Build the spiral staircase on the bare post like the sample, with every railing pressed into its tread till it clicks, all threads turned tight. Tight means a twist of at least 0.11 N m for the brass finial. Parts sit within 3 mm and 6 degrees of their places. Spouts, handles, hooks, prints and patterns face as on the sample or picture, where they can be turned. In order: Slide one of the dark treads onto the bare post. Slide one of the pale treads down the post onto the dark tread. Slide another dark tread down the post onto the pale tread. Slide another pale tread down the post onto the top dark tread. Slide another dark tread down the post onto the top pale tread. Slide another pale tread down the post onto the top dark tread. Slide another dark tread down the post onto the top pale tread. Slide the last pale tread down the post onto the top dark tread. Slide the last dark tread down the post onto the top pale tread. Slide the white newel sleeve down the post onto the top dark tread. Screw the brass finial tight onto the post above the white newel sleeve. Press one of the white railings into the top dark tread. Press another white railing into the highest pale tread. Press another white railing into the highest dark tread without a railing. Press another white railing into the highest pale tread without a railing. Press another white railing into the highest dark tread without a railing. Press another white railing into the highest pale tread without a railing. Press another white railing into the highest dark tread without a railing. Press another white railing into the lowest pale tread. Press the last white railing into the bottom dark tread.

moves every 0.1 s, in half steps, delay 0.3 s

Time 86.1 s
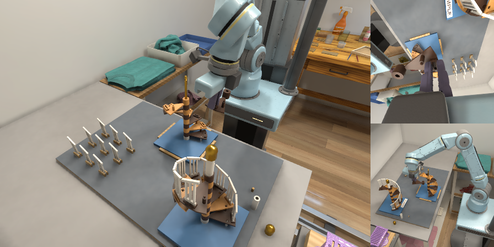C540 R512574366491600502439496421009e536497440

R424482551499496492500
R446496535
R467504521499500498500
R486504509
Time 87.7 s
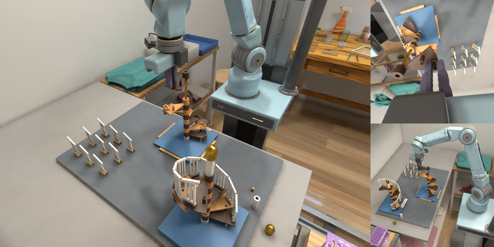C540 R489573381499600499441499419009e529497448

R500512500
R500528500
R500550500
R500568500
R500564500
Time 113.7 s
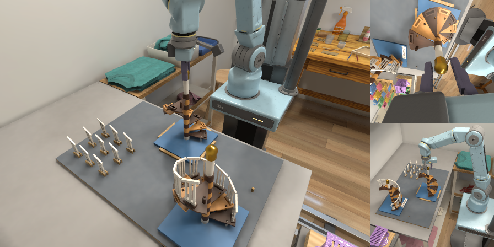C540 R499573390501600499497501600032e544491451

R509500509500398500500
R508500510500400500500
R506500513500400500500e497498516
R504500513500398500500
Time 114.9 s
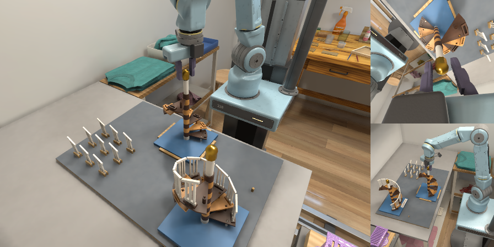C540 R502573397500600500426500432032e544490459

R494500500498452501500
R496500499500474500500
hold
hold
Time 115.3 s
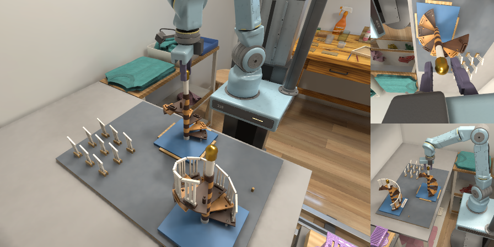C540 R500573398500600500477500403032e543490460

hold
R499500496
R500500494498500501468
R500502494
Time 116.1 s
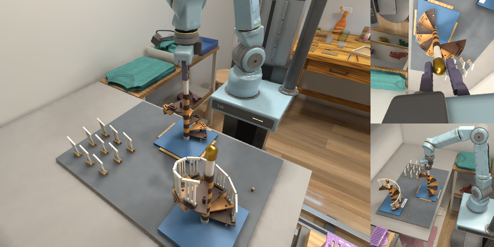C540 R499573397499600499485499401023e542490460

R500500500500502500500
R500500500500512500500
R502500499500526500500
R504500499500550500500
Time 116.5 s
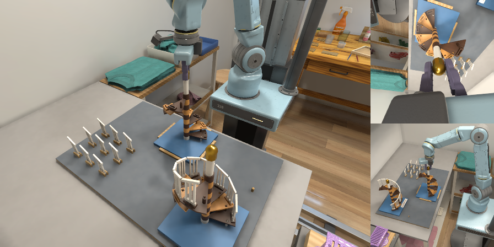C540 R499573397499600499484499401022e542490459

R506500498500572500500
R507500496500588500500
R506500494502596499500
R506500494502598499500
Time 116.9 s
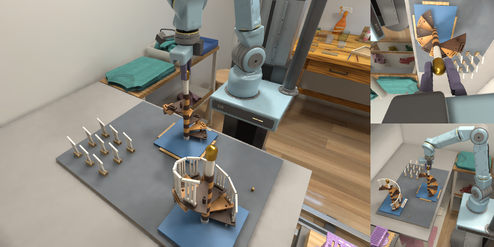C540 R500573396499600499451499413022e544490459

R504500492503598501500e499502496
R502500493502598499500
R501500491500600500500
R501500491501600502500
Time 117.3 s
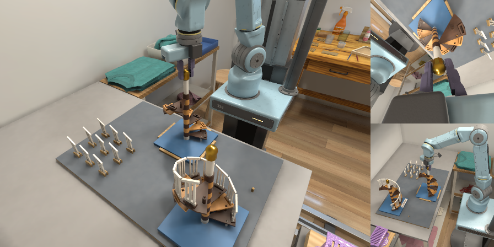C540 R501573395499600500405499467022e545490457

R497500492502600499500
R496500493502600499500
R496500493502602499500
R494500494500602500500
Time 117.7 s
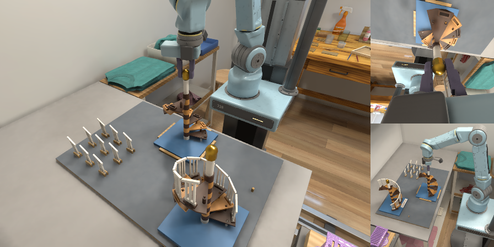C540 R501573393500600501409500541022e544491455

R492500494501604502500
R492500496503604501500
R491500499502604499500
R490500501502604499500
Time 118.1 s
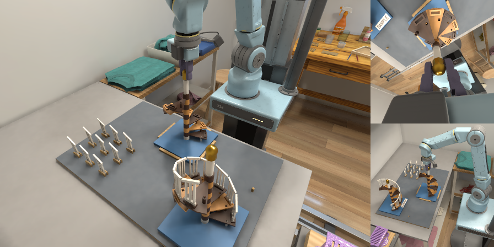C540 R500573392500600501463500593022e544491453

R491500503502604499500
R493500504503604501500
R494500506503604501500
R494500508502604499500
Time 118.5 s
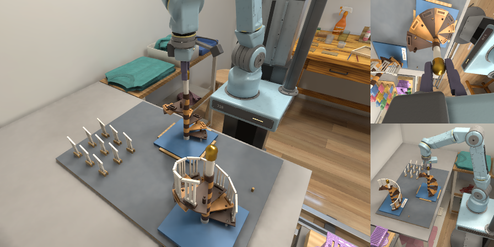C540 R498573392501600500538500592022e545491451

R496500508500604500500
R499500509500604500500
R499500509500604500500
R501500510500604500500
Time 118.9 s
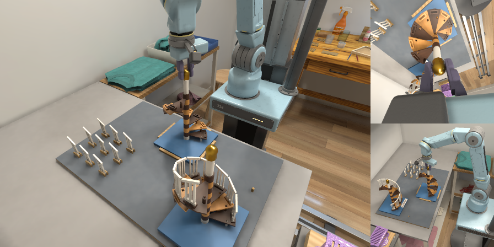C540 R496573393500600500592500538022e546491450

R503500508500600500500
R504500507502592499500
R504500505502572499500
R503500503500548500500
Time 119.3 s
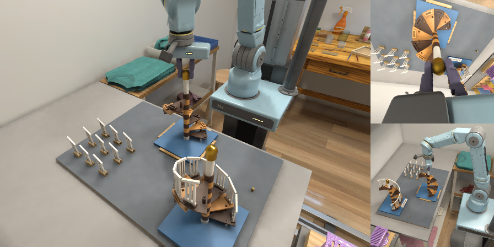C540 R496573395500600499593500463022e549491450

R501500502500528500500
hold
hold
R500500500500500500510
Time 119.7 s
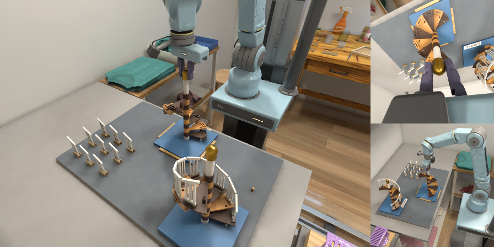C540 R497574396500600500571500430022e550490450

hold
hold
hold
R500498500500498500500
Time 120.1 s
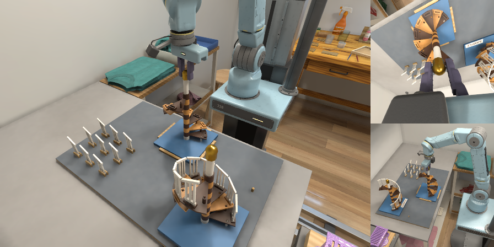C540 R497574396500600500571499429032e550490450

R496498501501492502500
R494500502501482502500e494498506
R494500500501460502500
R492500496500436500500
R494500489498416501500
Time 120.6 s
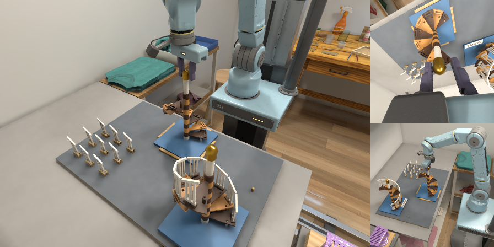C540 R496573396500600500574500432032e549490451

R496502487498402501500
R499500485500396500500
R501500485500394500500
R504500486500394500500
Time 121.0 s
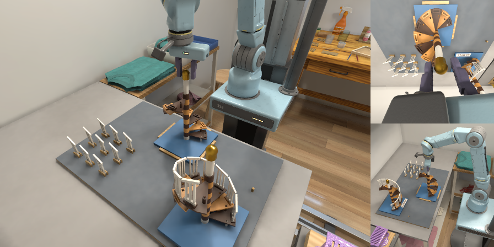C540 R495573395499600499597501478032e547491451

R507500489500396500500
R509500489500394500500
R510500492500396500500
R513500494500396500500
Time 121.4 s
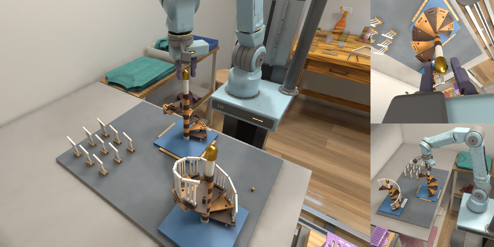C540 R495573392500600499584501554032e545491450

R513500496500394500500e491500509
R514500497500394500500
R513500502499394498500
R515500506500396500500
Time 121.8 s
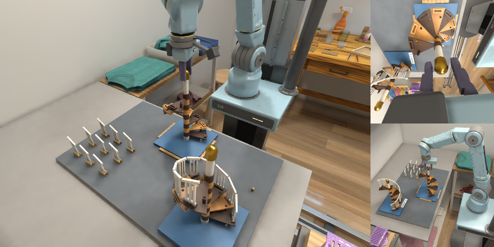C540 R498573390500600499521501598032e544491451

R513500508498400501500
R511500509498398501500
R508500510500398500500
R506500511500400500500
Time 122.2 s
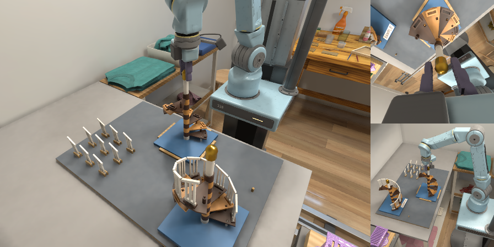C540 R501573391501600500446500584032e544491453

R504500513500402500500
R503500514500400500500
R498500513500398500500
R496500514500400500500
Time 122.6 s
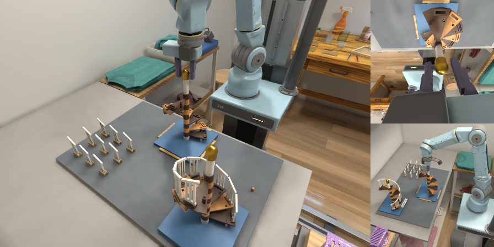C540 R503573393501600500403500524032e545490456

R494500513497400499500e492500515
R493500511497400499500
R489500510500404500500
R491500505500408500500
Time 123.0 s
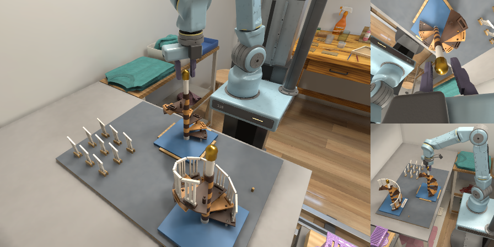C540 R502573396500600501413500450032e544490458

R491500503500424500500
R492500503500446500500
R496500501500470500500
R498500501500488500500
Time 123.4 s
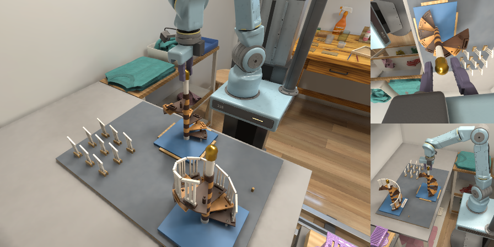C540 R500573398500600500466500406032e543490460

hold
hold
R499500496498500501500
R497500492498500501468
